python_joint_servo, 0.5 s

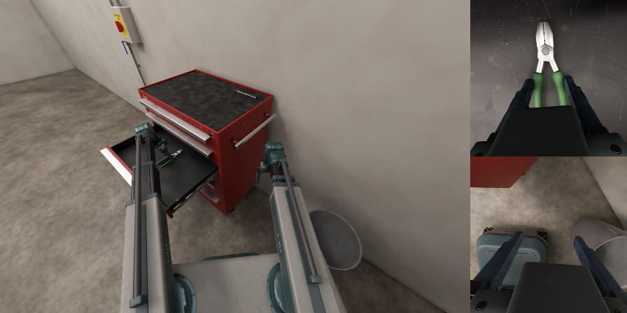R joints 6 13 46 0 -89 -6, 510 -217 677, 1 -1 -100, 0 -100 1, 80. L joints 17 129 138 13 -83 -63, 729 326 684, 17 -17 -97, -71 -71 0, 49. Torso joints 426. Camera 42 -7 1377, 69 -6 -73, -9 -100 0
right.servo_j([0.099, 0.013, 0.046, -0.006, -1.562, -0.099])
right.gripper.move(0.080)
left.servo_j([0.300, 0.129, 0.138, 0.221, -1.457, -1.100])
left.gripper.move(0.049)
torso.move(0.426)

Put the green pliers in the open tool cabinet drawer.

left.servo_j([0.301, 0.129, 0.138, 0.220, -1.458, -1.100])
left.gripper.move(0.080)
